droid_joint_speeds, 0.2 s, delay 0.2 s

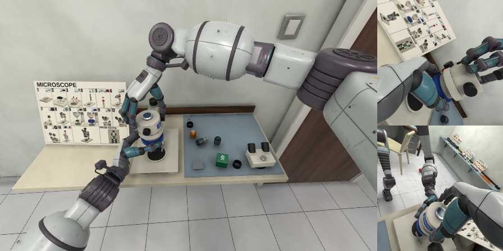R joints 118 20 -86 84 121 -76 -66, 689 119 982, 1 1 -100, -58 81 0, 98, tips 21 -1 153, 34 117 155, 9 117 155. L joints 28 38 -22 123 -5 -23 135, 681 125 868, 52 -85 -2, -84 -52 16, 86, tips 20 -11 156, 34 -114 157, 9 -121 155. Torso joints 396. Base. Head -3 43. Camera 232 -5 1352, 73 -4 -68, -5 -100 0

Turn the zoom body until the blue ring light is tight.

[0.00, -0.02, 0.00, -0.03, 0.00, -0.01, 0.00, 0.18, 0.000, 0.000, 0.000, 0.000, 0.000, 0.000, 0.000, 0.000, 0.000, 0.00, 0.01, 0.00, -0.01, 0.01, 0.02, 0.01, 0.41, 0.000, 0.000, 0.000, 0.000, 0.000, 0.000, 0.000, 0.000, 0.000, 0.000, 0.000, 0.000, 0.00, 0.00, 0.00]
